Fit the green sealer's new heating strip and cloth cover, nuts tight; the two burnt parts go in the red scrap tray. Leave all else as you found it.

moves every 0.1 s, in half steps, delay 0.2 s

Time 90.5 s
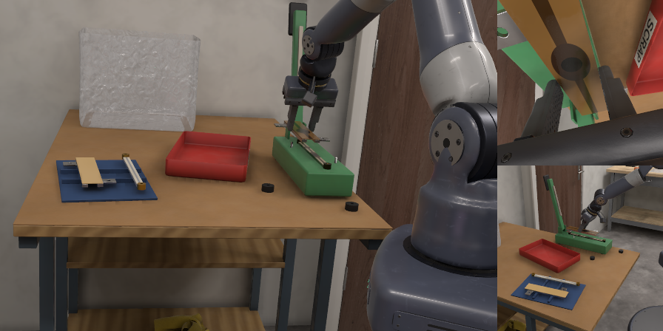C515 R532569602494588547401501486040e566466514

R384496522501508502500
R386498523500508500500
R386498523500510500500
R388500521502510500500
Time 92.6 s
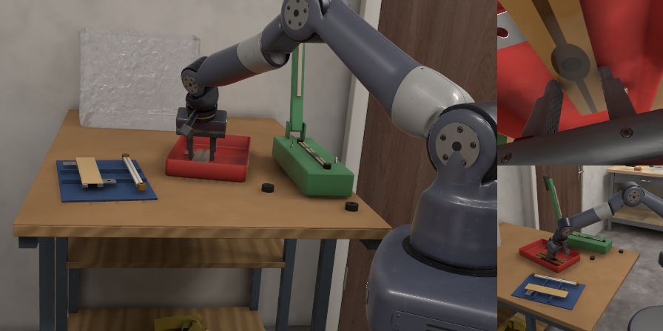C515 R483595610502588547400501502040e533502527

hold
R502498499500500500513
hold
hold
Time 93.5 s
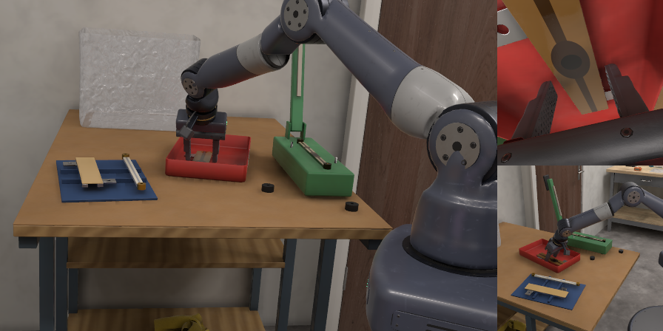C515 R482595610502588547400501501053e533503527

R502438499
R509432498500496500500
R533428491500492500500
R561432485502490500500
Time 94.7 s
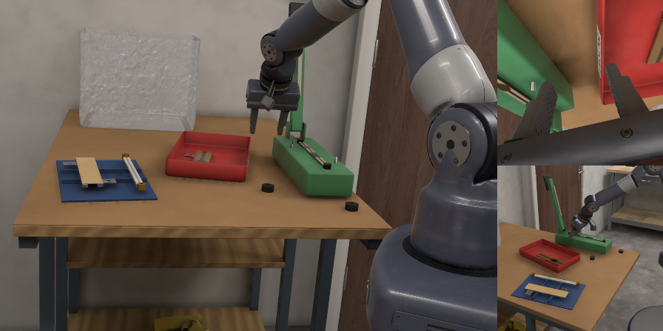C515 R528573599493588547401500486053e562468515

R594498477500494498500
R576498481500494498500
R544500488
hold
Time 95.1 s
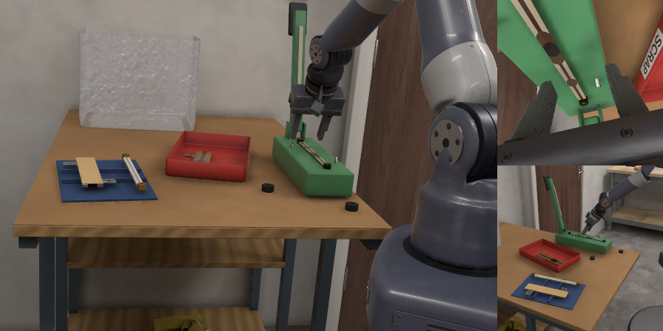C515 R547573595491588547402500481053e573462510

R500500500
hold
R500502502500500500476
R496516516
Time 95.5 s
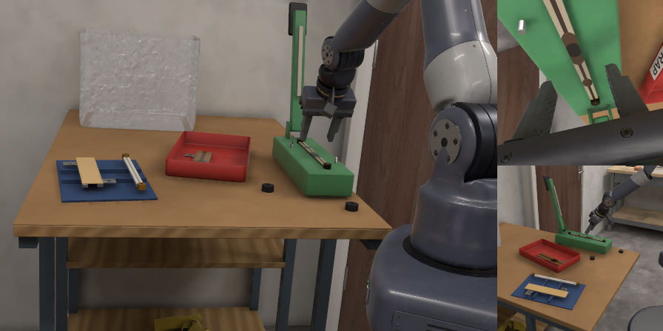C515 R547573595491588547402500481053e573462510

R495532530
R496540526
R497534514
R500518502
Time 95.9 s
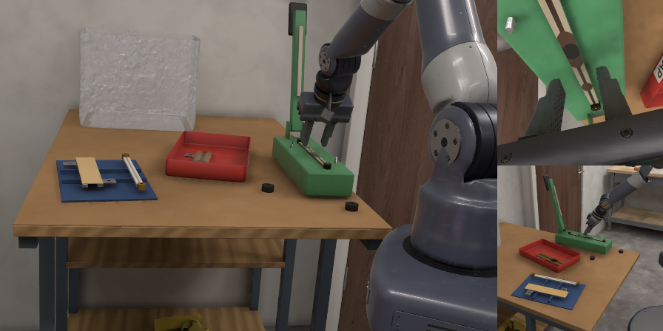C515 R546579600491588547402500481029e572466516

R500504498
R500500498
hold
R500498500498500500471
hold
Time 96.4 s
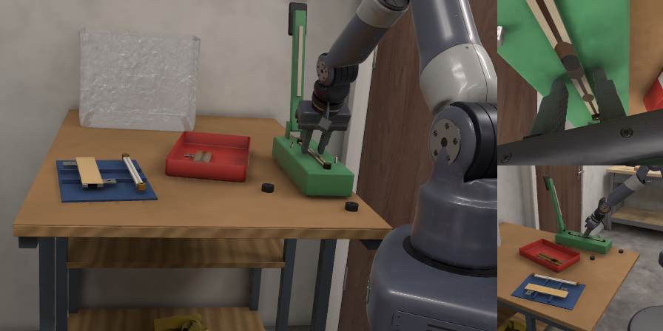C515 R546582600491588547402500481029e571468518

hold
R500500498
hold
hold
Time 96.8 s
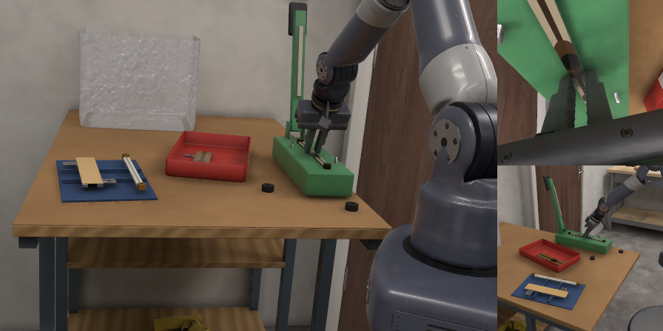C515 R546581600492588546402500481013e571468518

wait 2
R500478498
R498456500
R483442504502502500500
R460446511502506500500
R423464523500510500500
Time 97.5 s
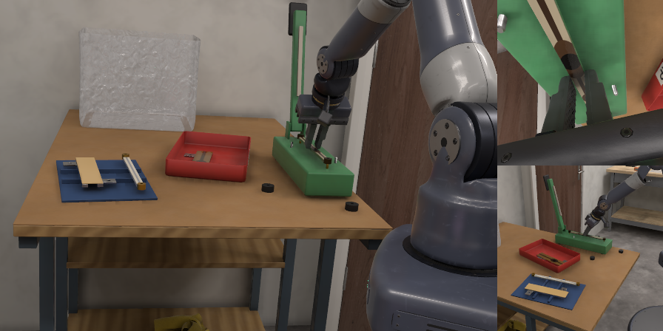C515 R546576600492588546402500482013e572465514

R393486535500514500500
R380498540500516500500
R378500539500514502500
R378504537500514502500
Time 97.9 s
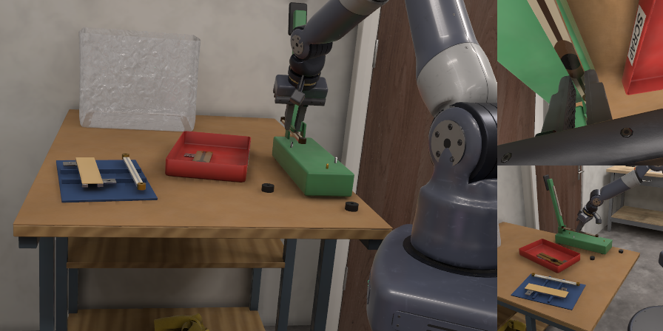C515 R527569606496588547400501490013e561471518

R385512535502514500500
R423538523502508500500
R460558511501504502500
R488542506
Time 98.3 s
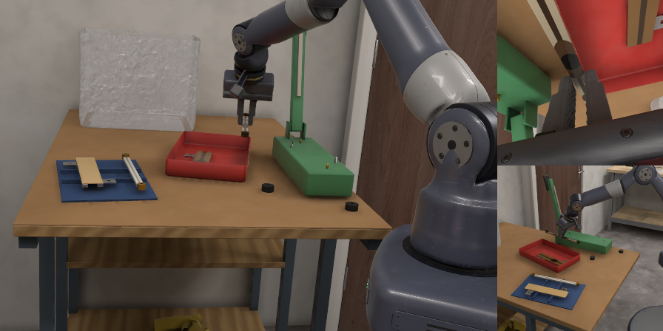C515 R501572614501589546400501501013e546486525

R500514502
R502498499500500500500
hold
hold
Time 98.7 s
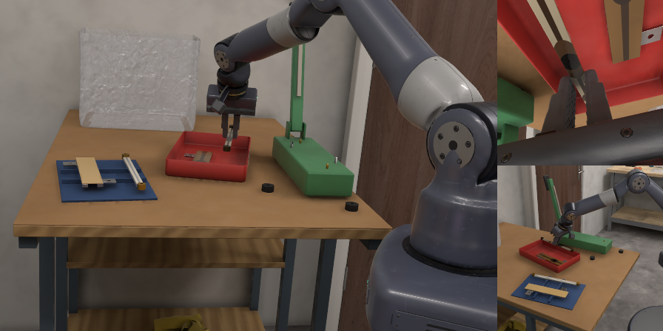C515 R498580615501588547400500502013e544490527

hold
hold
R502496499
hold
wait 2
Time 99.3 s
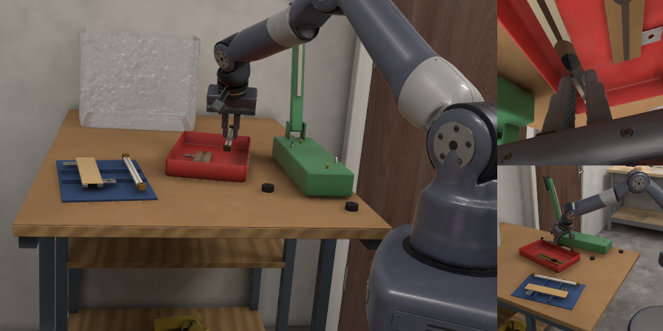C515 R498580615501588547400500502013e544489527

R506522501
R507546504
R505556503500502500500
R502550499
R500538498
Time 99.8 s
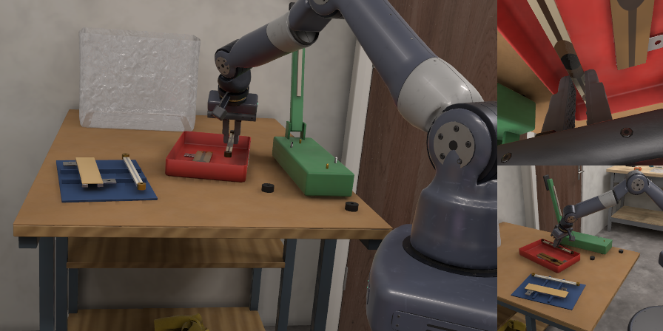C515 R499586615501589547400500502013e543493529

R500524498
R500510498
hold
hold
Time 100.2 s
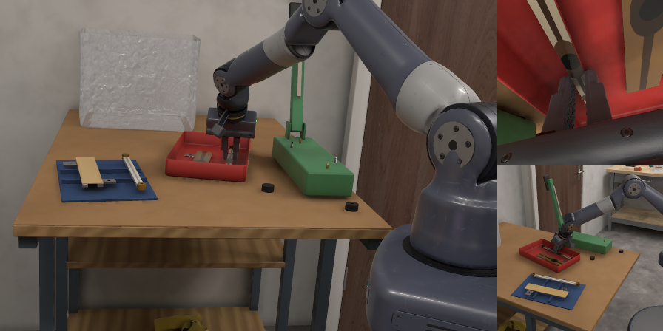C515 R499594615502589547400500503013e542497531

R502498499500500500513
hold
hold
hold
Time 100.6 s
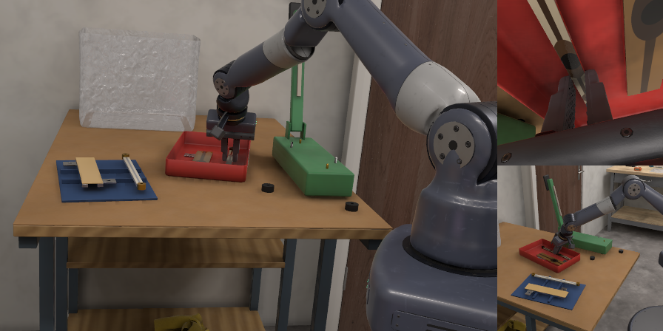C515 R499594615502589547400500503022e542497531

hold
hold
R500478498500500500512
R499456496500498500500
R493442486502496500500
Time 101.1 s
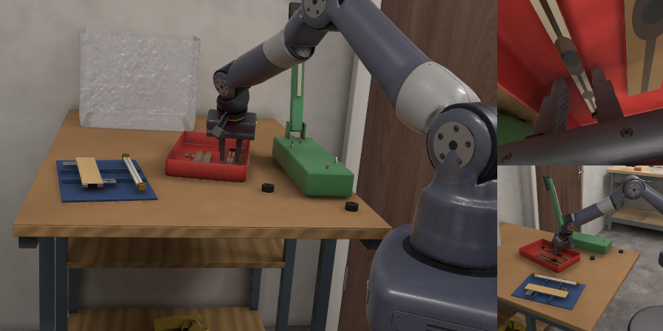C515 R499593615502589546400500503030e542496530

R482442469502492500500
R461464440502490500500
R442486413502488500500
R435498401504488501500
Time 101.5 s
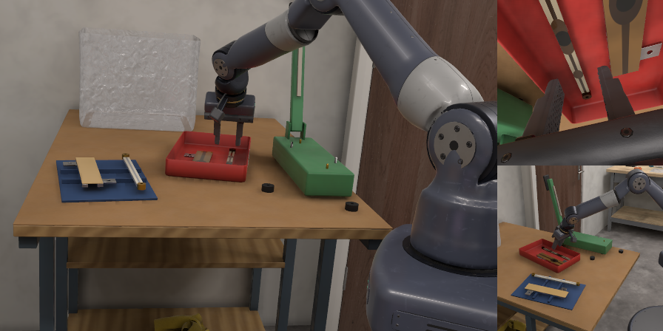C515 R494582608499588548400500498038e542487524

R435498399504488501500
R434498396502488500500
R435498399502488500500
R434500396502488500500
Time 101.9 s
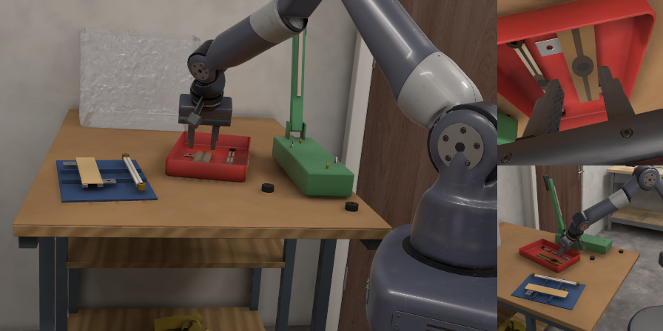C515 R480582586494587550401500488038e536482512

R434498396504486501500
R435498399504488501500
R435498401502488500500
R441498408502488500500
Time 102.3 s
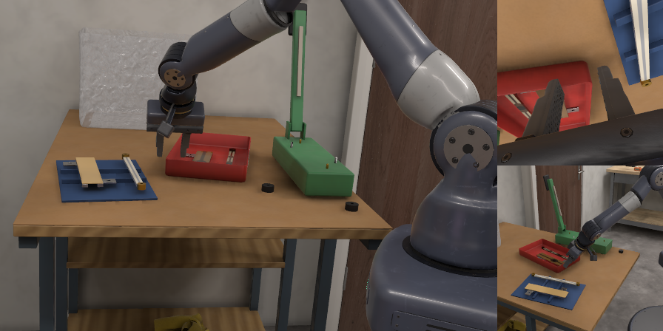C515 R465582563489585551402500479038e530479500

R450498423502490500500
R473500457
hold
hold
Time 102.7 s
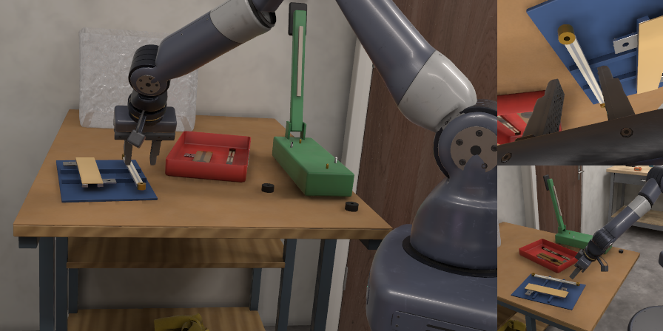C515 R455582547486584552404501472038e526480492

hold
hold
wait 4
R498510526500496502500
R492522552500494502500
